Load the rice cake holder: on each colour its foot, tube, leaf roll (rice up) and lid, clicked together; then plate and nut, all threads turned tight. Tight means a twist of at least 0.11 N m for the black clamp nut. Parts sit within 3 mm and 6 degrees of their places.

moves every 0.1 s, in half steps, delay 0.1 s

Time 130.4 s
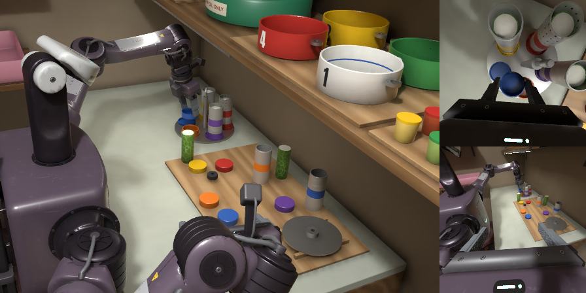C530 R507622411480536591598500522110e455641335 L486686644520597517566499425054e417619582

L493532525500492500500
L498532509e505522506
L497524500e497522508
L498512499
hold
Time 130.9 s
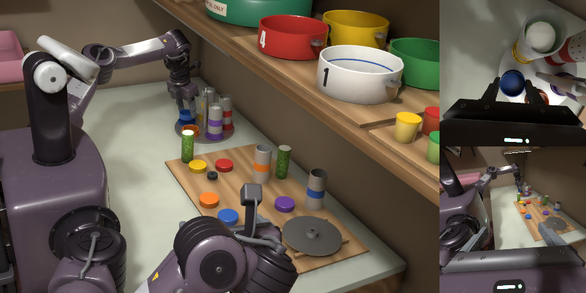C530 R507622411480536591598500522110e455641335 L484693651518597518572500430054e422624583

hold
hold
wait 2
L500498497
L501498496
hold
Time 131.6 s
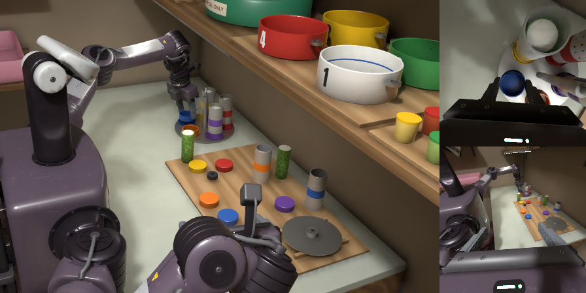C530 R507622411480536591598500522110e455641335 L484694651518597518572500430054e422625583

hold
hold
L497504498
L497510498
L498514499
L498512499
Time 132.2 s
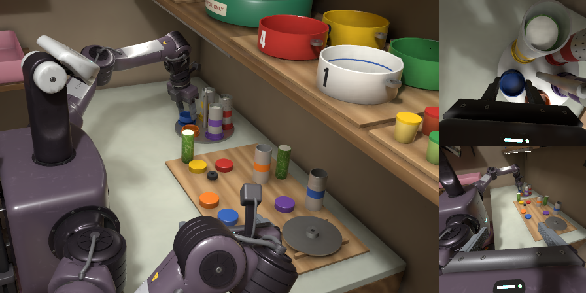C530 R507622411480536591598500522110e455641335 L484695651518597518572500430054e421625583

L498510499
L498506499
hold
hold
L498500499500500500511
hold
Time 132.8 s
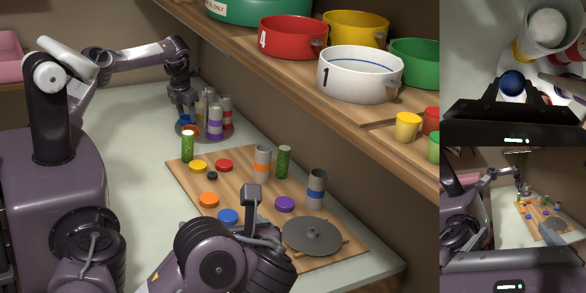C530 R507622411480536591598500522110e455641335 L484697651518597518572500430054e421626583

hold
hold
hold
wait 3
L498488499504500498500
L500474500509500494496
